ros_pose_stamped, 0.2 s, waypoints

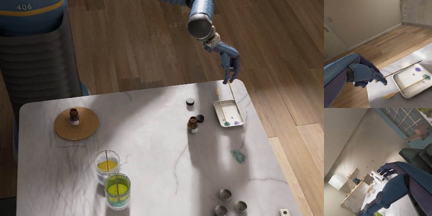R 766 -92 356, 38 92 9, 92 -39 1, 116, tips 15 -27 139, 23 111 142, 6 111 142, -11 111 137. L 549 726 83, 38 1 -93, 2 -100 0, 0, tips 16 -32 144, 15 -54 142, 6 -35 77, -9 -33 63. Camera 1699 231 1243, -66 14 -73, 19 98 2
right_pose: {position: {x: 0.7664, y: -0.0919, z: 0.3564}, orientation: {x: -0.559, y: -0.377, z: -0.617, w: 0.406}}
right_gripper: {position: 0.1162}
right_thumb: {thumb_x: 0.0150, thumb_y: -0.0270, thumb_z: 0.1387}
right_index: {index_x: 0.0230, index_y: 0.1107, index_z: 0.1422}
right_middle: {middle_x: 0.0061, middle_y: 0.1109, middle_z: 0.1421}
right_ring: {ring_x: -0.0106, ring_y: 0.1115, ring_z: 0.1375}
left_pose: {position: {x: 0.5495, y: 0.7257, z: 0.0833}, orientation: {x: -0.981, y: -0.011, z: -0.193, w: 0.001}}
left_gripper: {position: 0.0000}
left_thumb: {thumb_x: 0.0163, thumb_y: -0.0324, thumb_z: 0.1439}
left_index: {index_x: 0.0146, index_y: -0.0539, index_z: 0.1424}
left_middle: {middle_x: 0.0063, middle_y: -0.0351, middle_z: 0.0768}
left_ring: {ring_x: -0.0090, ring_y: -0.0330, ring_z: 0.0635}

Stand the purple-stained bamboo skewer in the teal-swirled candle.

right_pose: {position: {x: 0.7662, y: -0.0919, z: 0.3566}, orientation: {x: -0.559, y: -0.377, z: -0.617, w: 0.406}}
left_pose: {position: {x: 0.5494, y: 0.7255, z: 0.0825}, orientation: {x: -0.981, y: -0.011, z: -0.193, w: 0.001}}
left_thumb: {thumb_x: 0.0149, thumb_y: -0.0358, thumb_z: 0.1432}
left_index: {index_x: 0.0160, index_y: -0.0488, index_z: 0.1400}
left_middle: {middle_x: 0.0064, middle_y: -0.0352, middle_z: 0.0743}
left_ring: {ring_x: -0.0090, ring_y: -0.0330, ring_z: 0.0643}
